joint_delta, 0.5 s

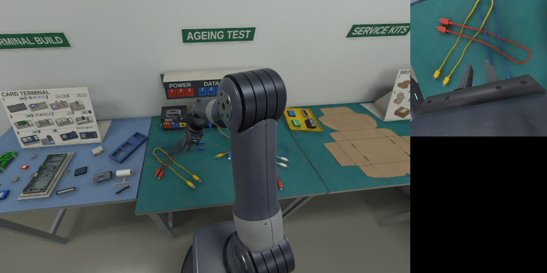R joints -13 36 87 25 56 -95, 495 184 79, -3 35 -94, 100 9 0, 29. Torso joints 429. Base. Head -6 47. Camera 20 145 654, 68 -7 -73, -10 -99 0

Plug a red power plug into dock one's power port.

R405535445467599300500 B500500500
